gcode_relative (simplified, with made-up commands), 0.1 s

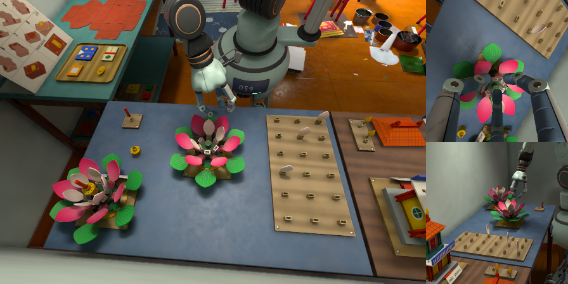R 311 -111 201, 15 32 -94, 99 1 16, 25, tips 0 -21 146, 18 10 147, -17 11 147. Base. Camera 687 -100 652, -50 -5 -86, -7 100 -1

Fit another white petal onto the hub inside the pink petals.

G91 G1 X-2.7 Y22.9 Z-3.6 A-2.0 B2.6 C-0.3 S25.0
